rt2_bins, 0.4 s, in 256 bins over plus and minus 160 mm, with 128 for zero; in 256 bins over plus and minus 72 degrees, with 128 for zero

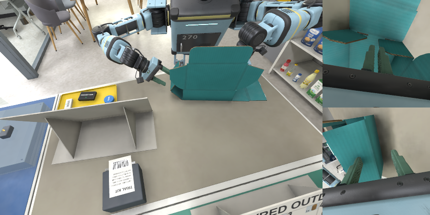R 480 -184 71, 1 79 -61, -1 -61 -79, 63. L 491 122 80, -1 -5 -100, 100 -3 -1, 9. Base. Camera 1064 -154 587, -61 -8 -78, -5 100 -7

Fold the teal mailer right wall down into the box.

0 128 128 128 128 128 128 108 139 131 143 127 141 118 73 128 128 128
